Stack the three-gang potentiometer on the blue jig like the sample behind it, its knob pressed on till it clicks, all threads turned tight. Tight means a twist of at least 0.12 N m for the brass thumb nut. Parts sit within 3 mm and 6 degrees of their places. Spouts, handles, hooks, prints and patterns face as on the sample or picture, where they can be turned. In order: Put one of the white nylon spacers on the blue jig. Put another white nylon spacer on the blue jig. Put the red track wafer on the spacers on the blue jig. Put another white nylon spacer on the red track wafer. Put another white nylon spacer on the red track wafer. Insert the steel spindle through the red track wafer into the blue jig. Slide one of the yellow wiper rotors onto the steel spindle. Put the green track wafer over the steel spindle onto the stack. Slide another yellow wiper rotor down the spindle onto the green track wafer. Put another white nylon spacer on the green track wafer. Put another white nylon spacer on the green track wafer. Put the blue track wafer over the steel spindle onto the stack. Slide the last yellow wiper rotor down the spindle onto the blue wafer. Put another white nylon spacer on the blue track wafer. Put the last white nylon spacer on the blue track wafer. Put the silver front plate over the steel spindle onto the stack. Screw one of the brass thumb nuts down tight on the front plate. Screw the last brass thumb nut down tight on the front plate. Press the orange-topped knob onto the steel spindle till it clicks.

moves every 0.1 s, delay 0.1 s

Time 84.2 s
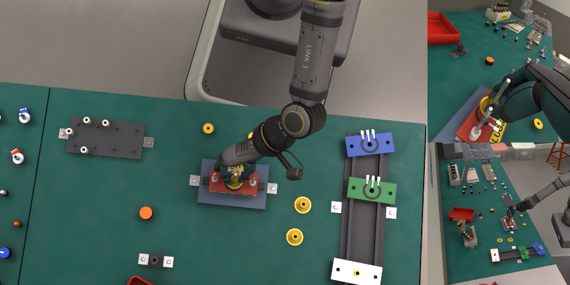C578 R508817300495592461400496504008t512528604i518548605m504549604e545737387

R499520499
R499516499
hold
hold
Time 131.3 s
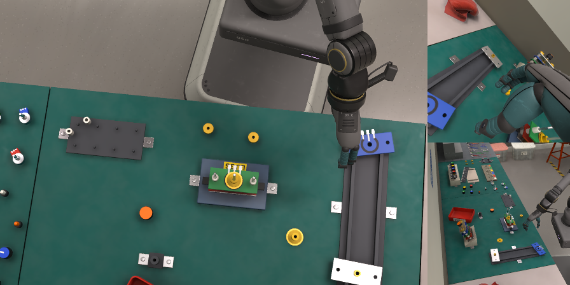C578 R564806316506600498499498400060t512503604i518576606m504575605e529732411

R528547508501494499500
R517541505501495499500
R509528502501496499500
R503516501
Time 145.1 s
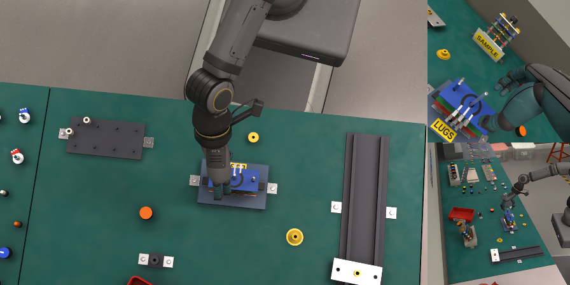C578 R505801299509600498498499400037t513515605i518564606m504564605e531734394

R546492462498485500500t500502500i500497500m500499500
R552510457498483500500i500498500m500498500
R554523455497483500500t500502500i500498500m500498500
R552533457497483500500t500504499i500496499
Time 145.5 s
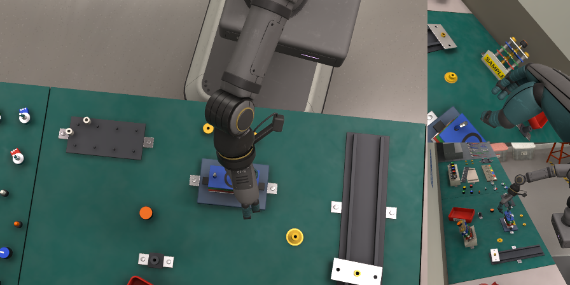C578 R517800289509600498512497401030t513518605i518560606m504560605e533735388

R548541460497483500500t500502500i500498500
R541548466498483499500t500502500i500498500
R534553472498483499500t500505499i500496499m500498499e505527460
R524551480498486499500t500501500i500499500m500499500
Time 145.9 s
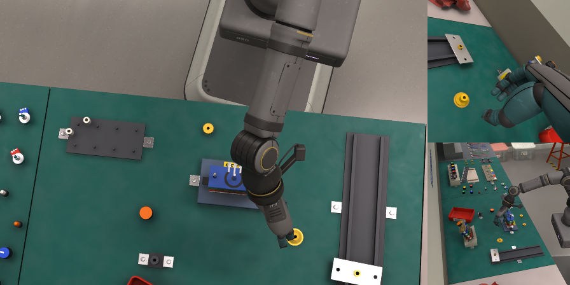C578 R532813276510600498531495405022t513522604i518556605m504557605e536744372

R515545488498488499500i500501500
R507530494
hold
R500506499
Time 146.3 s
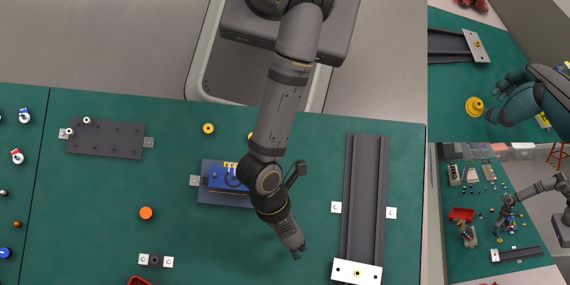C578 R536825273511599498540494409022t513522604i518557605m504557605e536749366

hold
hold
hold
R503503502
R505506503
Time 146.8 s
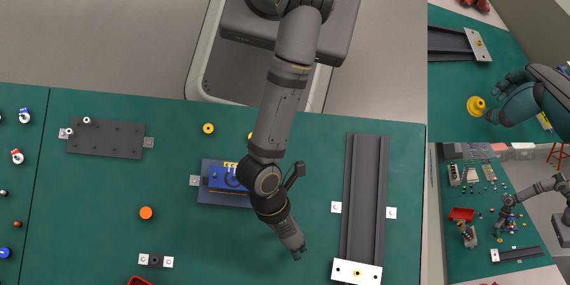C578 R536825272511599497541493409022t513522604i518557605m504557605e536749365

R507510504
R506512503
R503512502
R501511501
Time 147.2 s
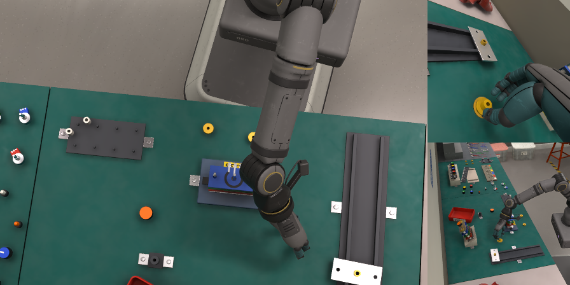C578 R538829273511599497541493409022t513522604i518557605m504557605e536749365

R500509500
R500507500
hold
hold
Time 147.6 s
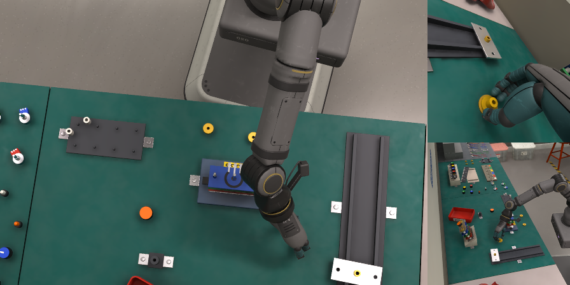C578 R538831273511599497541493409022t513522604i518557605m504557605e536750364

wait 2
Rt500502500i500498500m500497500
Rt500504500i500495500m500495500
Rt500504500m500495500
Rt500504500i500495500m500495500
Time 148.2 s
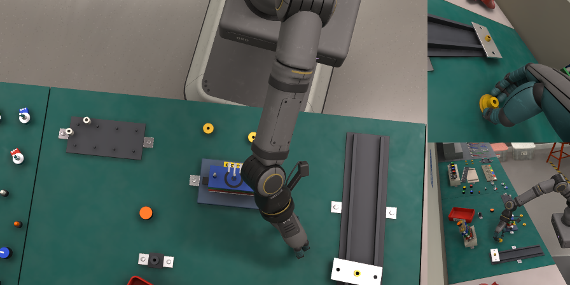C578 R538831273511599497541493409017t513524604i518554605m504554606e536750364

Rt500504500i500495500m500500499
Rt500505500i500495500
Rt500505500i500495500
Ri499500500
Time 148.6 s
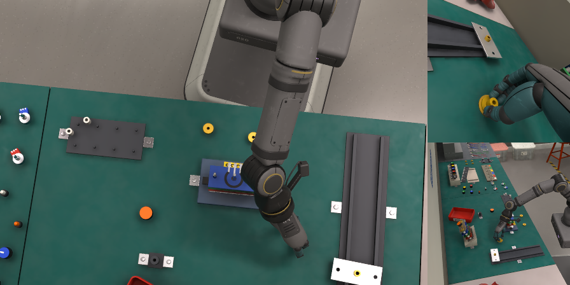C578 R538831273511599497541493409012t513527605i518550606m504553605e536750364

Rt500504499i499496499m500499500
Rt501507497i499494497m500497499
R499499500t501507497i500492497
R497491501500499500500t501508497i500492497m500497499
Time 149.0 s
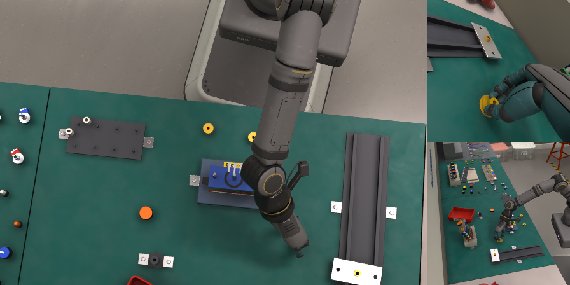C578 R538831273511599497541493409010t513528605i518549606m504552605e536750364

R494480504m500498500
R485466510499497500500i499493498
R474456518499496500500t502508498
R463449525500494500500
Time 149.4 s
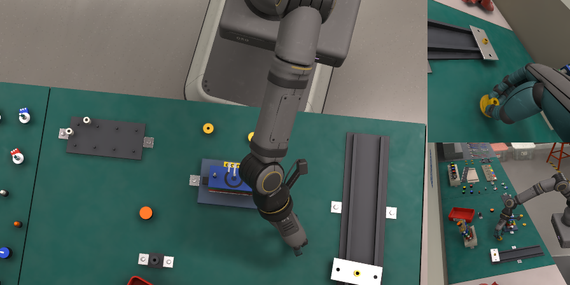C578 R537827274511599497542493409008t512528604i518548605m504550604e535748366

R455447530500494500500
R451447534500493501500
R448449536500493501500
R447451537500493501500
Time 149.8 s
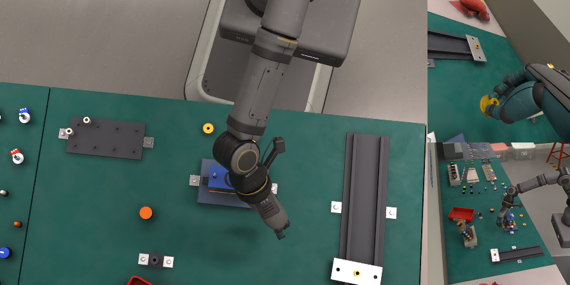C578 R524810284510599497548493412008t512528604i518548606m504550604e530741377

R447454536500493501500
R452462533500494500500
R460472527501495500500
R473483519
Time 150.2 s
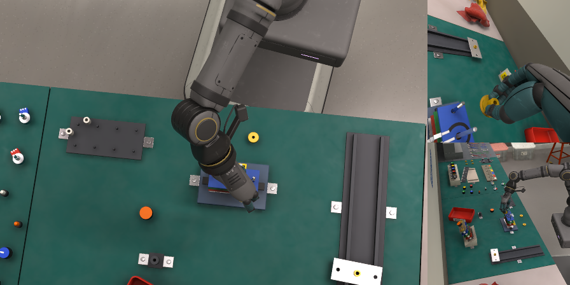C578 R510798293510599497553493416008t512528604i518548606m504550604e527738382

hold
hold
hold
hold
